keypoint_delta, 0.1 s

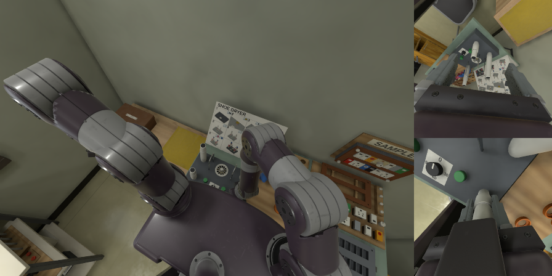R 148 853 197, -4 99 14, 96 0 28, 35. L -295 628 308, 44 90 6, -14 1 99, 94. Base. Camera 980, 0 85 53, 100 0 0

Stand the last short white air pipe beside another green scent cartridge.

R500506500533499510467499491 L500500500
